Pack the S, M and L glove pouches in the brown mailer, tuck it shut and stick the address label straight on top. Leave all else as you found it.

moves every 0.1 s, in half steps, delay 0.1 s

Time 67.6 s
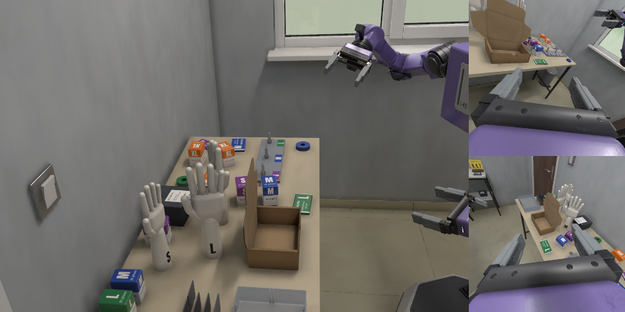C528 R573632612443536426418473550094e652657704 L604675497438519576573477565094e690598453

hold
B503500501
B511500502
B523500504
B534500506
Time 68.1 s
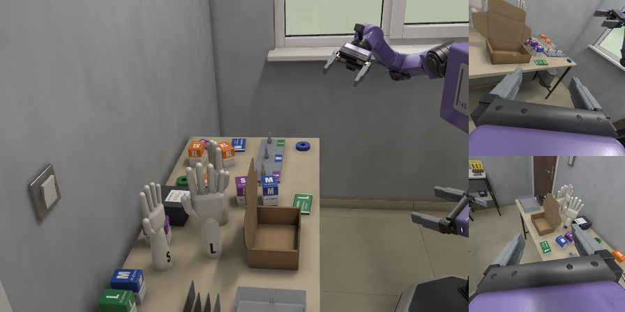C528 R570631610443536426418472550094e647657703 L601674496437518576572477565094e686598452

B544500508
B553501510
B560501512
B564501511
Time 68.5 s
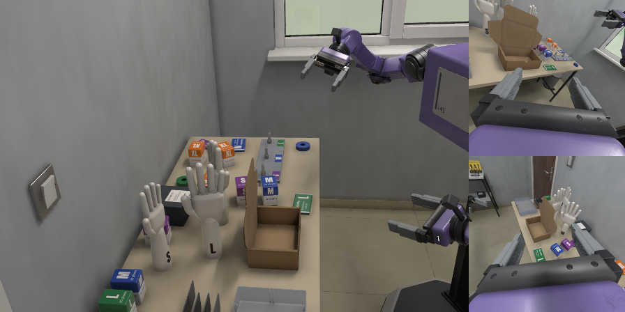C528 R547631601445536424416472547094e623657696 L582675487435519574570477567094e669598446

B567501510
B568501511
B567501511
B563501511
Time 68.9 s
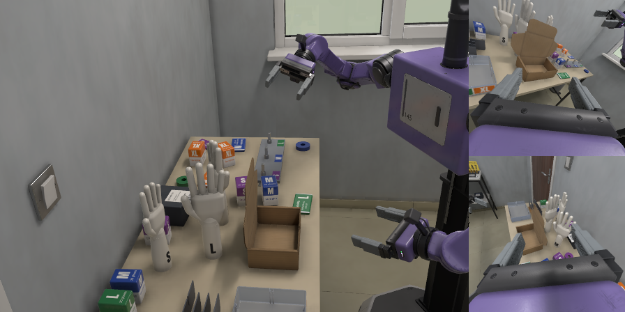C528 R515632586448536423415473544094e591657686 L555675474433519572568477570094e646598438

B558500510
B550500508
B541500507
B531500507
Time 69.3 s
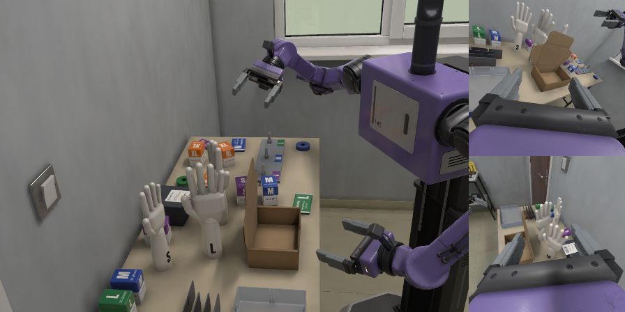C528 R497632577450537421414473542094e568657677 L539675466431519570566476571094e628598431

B521500504
hold
hold
hold
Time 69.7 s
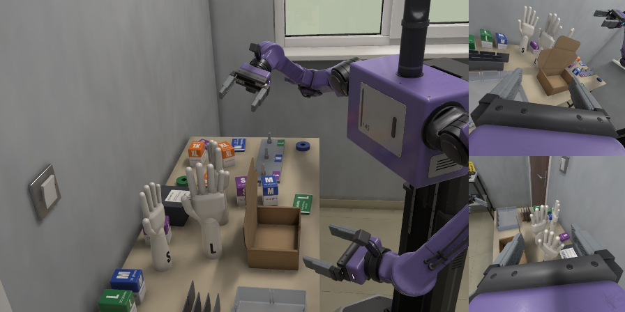C528 R493632575451536421413473542094e562657675 L535675464431519570566477572094e624598429

hold
hold
hold
R482512530503512496500e519500506
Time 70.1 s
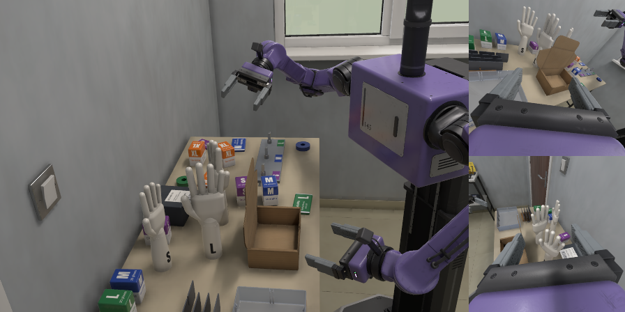C528 R492632575450537421413473542094e562657675 L535675464431519570566477572094e624598429

R469524564503524494500e542502511
R455538599505538488500
R447550617506544486497
R444558625505548484500
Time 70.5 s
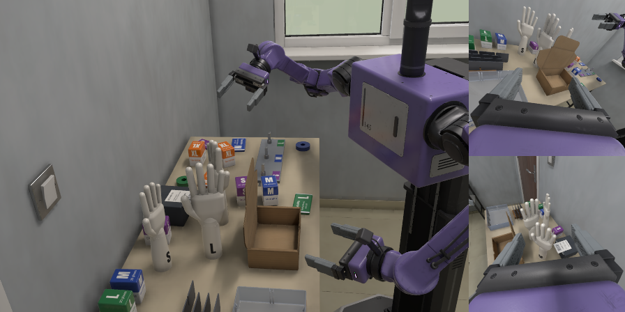C528 R487636587440541431420476555091e569659676 L535675464431519570566477572094e624598429

R446564628505550484500
R452568630505550484500
R456570630505550484497
R461572630502550483500
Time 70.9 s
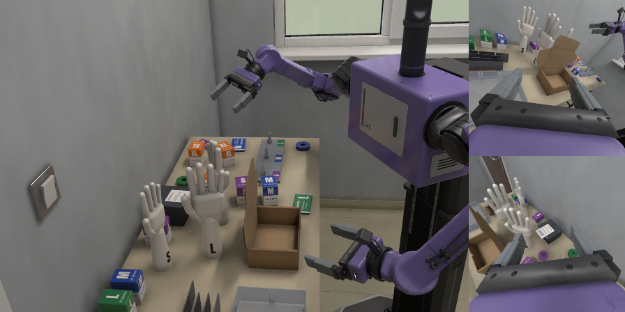C528 R479647608428548449435481574088e579663675 L535675464431519570566477572094e624598429

R464572628502550483500
R468574626500550484500
R470574622500550484500
R473574619500552482500
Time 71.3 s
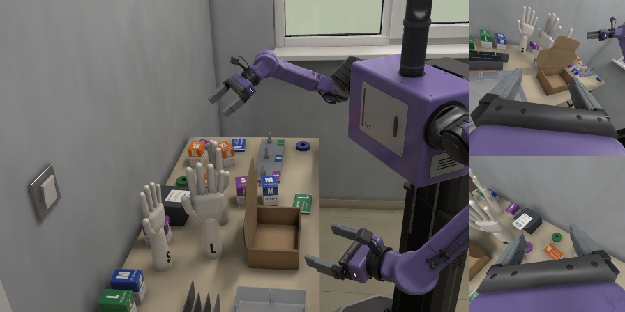C528 R473660630421555473459486590088e585665674 L535675464431519570566477572094e624598429

R474574616500552482497
R476574612498550483500
R478572612498550483500
R481572608496550484500e495502498
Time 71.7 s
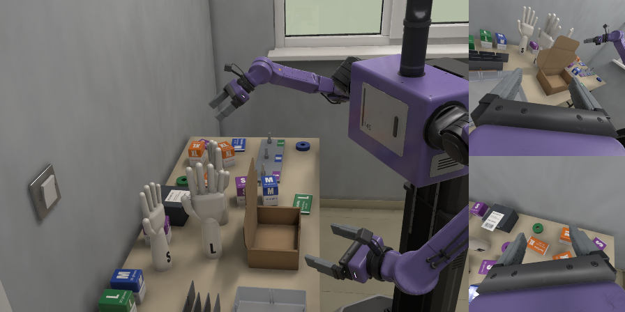C528 R469670646422562491481490598085e587665674 L535675464431519570566477572094e624598429

R482570602496550484500e488502499
R483568600496550484500e482502500
R483568595494550485500
R484568593494550485500
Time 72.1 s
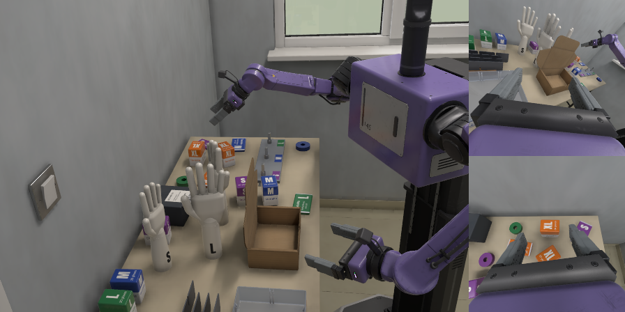C528 R466683664429569512511494599085e585665674 L535675464431519570566477572094e624598429

R485568590492550486500
R484570588492550486500
R484572585492550489500
R482578582490550490500
